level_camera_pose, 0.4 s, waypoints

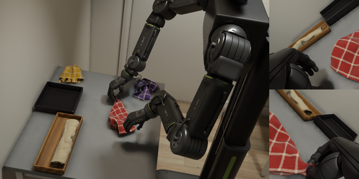R 23 1075 1240, 4 98 -17, -97 0 -25, 0, tips 14 37 102, 18 48 104, 3 49 104, -11 45 102, -23 46 92. L 103 1021 999, -5 100 3, 100 5 8, 30, tips 13 -18 104, 18 -60 105, 3 -61 105, -11 -62 102, -23 -64 92. Base. Camera 1111, 7 63 77, 99 -11 0
R506769560504598483403500475000t500500500i500500500m500500500r500500500l500500500 L526755500495600503600505508030t500500500i500500500m500500500r500500500l500500500 B500500500

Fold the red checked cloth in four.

R506769560507598484407500462000t501512494i499492497m500497499 L527757508495600502596504528030i500500501
